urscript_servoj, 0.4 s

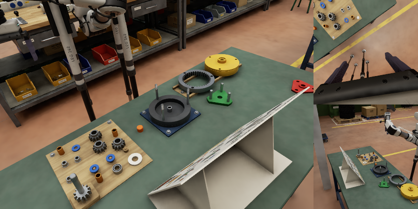R joints -17 114 69 108 61 101 82, 541 -287 296, 0 0 -100, 0 -100 0, 110. Torso joints 650. Base. Camera 1309 -44 591, -75 22 -63, 34 94 -8
servoj([-0.3002, 1.9857, 1.2045, 1.8802, 1.0565, 1.7614, 1.4337])
rq_move(0)
set_torso([0.650])
set_base([0.000, 0.000, 0.0000])

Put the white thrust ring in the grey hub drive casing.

servoj([-0.3013, 1.9852, 1.2040, 1.8805, 1.0562, 1.7614, 1.4340])
set_base([0.043, -0.016, 0.1631])
